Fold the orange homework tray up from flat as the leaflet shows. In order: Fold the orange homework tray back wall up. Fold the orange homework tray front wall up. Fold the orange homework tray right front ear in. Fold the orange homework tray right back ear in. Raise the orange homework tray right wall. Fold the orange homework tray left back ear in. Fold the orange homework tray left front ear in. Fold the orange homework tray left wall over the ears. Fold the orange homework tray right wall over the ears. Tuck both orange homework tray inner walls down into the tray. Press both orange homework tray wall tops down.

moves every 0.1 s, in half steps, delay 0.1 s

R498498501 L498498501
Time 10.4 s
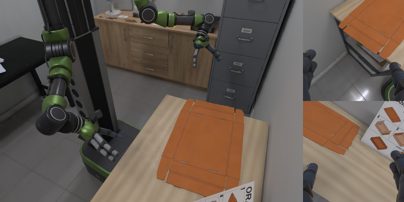C540 R460649369581554477503457410126t500425646i512574647m488574647e400593449 L574649512525574438404512475126t500575645i512426647m488426647e492589552

B500495503
B501484509
R497500499 B502468517
B504456524
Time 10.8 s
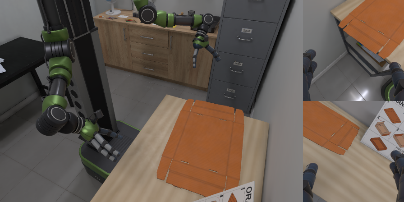C540 R461648367581554478504456410126t500425646i512574647m488574647e400593447 L572650513526574438404511474126t500575645i512426647m488426647e490589551

B505448528
B505447528
B503452525
B502465520
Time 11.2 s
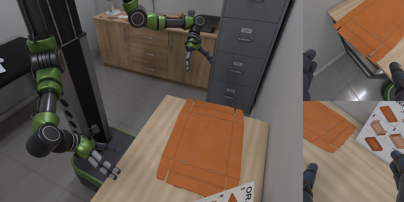C540 R461649351583553485511457410126t500425646i512574647m488574647e396593428 L561649504531574441407512466126t500575645i512426647m488426647e477590539

B502480512
hold
hold
hold
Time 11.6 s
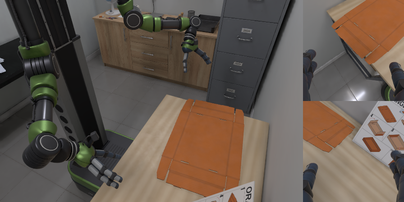C540 R462649347583554487514457411126t500425646i512574647m488574647e394594420 L558649503533574442408512463126t500575645i512426647m488426647e472589533

hold
hold
hold
hold
